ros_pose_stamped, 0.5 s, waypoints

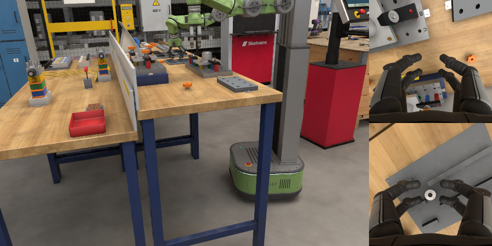R 589 -280 907, -7 -29 -95, -97 23 0, 34, tips 19 -25 131, 18 25 131, -18 25 131, -18 -25 131. L 481 301 1059, 0 0 -100, 0 100 0, 36, tips 18 26 147, 18 -26 147, -18 -26 147, -18 26 147. Base. Camera 542 1795 1225, 1 -93 -37, -100 1 -4
right_pose: {position: {x: 0.5889, y: -0.2800, z: 0.9067}, orientation: {x: 0.614, y: -0.775, z: 0.094, w: 0.119}}
right_gripper: {position: 0.0343}
right_thumb: {thumb_x: 0.0186, thumb_y: -0.0252, thumb_z: 0.1306}
right_index: {index_x: 0.0184, index_y: 0.0251, index_z: 0.1307}
right_middle: {middle_x: -0.0184, middle_y: 0.0253, middle_z: 0.1308}
right_ring: {ring_x: -0.0184, ring_y: -0.0251, ring_z: 0.1308}
left_pose: {position: {x: 0.4810, y: 0.3009, z: 1.0590}, orientation: {x: 0.002, y: -1.000, z: -0.001, w: 0.001}}
left_gripper: {position: 0.0356}
left_thumb: {thumb_x: 0.0182, thumb_y: 0.0258, thumb_z: 0.1470}
left_index: {index_x: 0.0184, index_y: -0.0258, index_z: 0.1467}
left_middle: {middle_x: -0.0184, middle_y: -0.0258, middle_z: 0.1468}
left_ring: {ring_x: -0.0184, ring_y: 0.0257, ring_z: 0.1471}
base: {forward: 0.0000, left: 0.0000, turn_left: 0.000}

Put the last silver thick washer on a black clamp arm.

right_pose: {position: {x: 0.5889, y: -0.2800, z: 0.8907}, orientation: {x: 0.615, y: -0.774, z: 0.093, w: 0.115}}
right_gripper: {position: 0.0347}
right_thumb: {thumb_x: 0.0186, thumb_y: -0.0257, thumb_z: 0.1312}
right_index: {index_x: 0.0184, index_y: 0.0254, index_z: 0.1308}
right_middle: {middle_x: -0.0184, middle_y: 0.0255, middle_z: 0.1312}
right_ring: {ring_x: -0.0184, ring_y: -0.0254, ring_z: 0.1313}
left_pose: {position: {x: 0.4812, y: 0.3007, z: 1.0592}, orientation: {x: 0.002, y: -1.000, z: 0.000, w: 0.002}}
left_gripper: {position: 0.0363}
left_thumb: {thumb_x: 0.0182, thumb_y: 0.0266, thumb_z: 0.1462}
left_index: {index_x: 0.0184, index_y: -0.0267, index_z: 0.1466}
left_middle: {middle_x: -0.0184, middle_y: -0.0257, middle_z: 0.1462}
left_ring: {ring_x: -0.0184, ring_y: 0.0261, ring_z: 0.1466}
base: {forward: -0.0004, left: 0.0001, turn_left: 0.000}
